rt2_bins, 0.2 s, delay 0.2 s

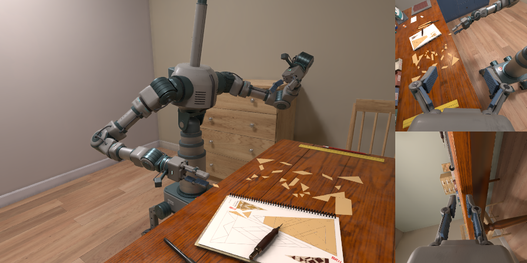R 449 -394 7, 96 22 -15, -17 9 -98, 22. L 468 88 253, -11 -84 -53, -93 27 -23, 96. Camera 959 -952 395, -66 70 -28, 73 68 -3

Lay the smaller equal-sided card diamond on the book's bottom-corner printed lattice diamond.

0 129 129 126 120 117 118 197 128 128 128 128 128 128 0
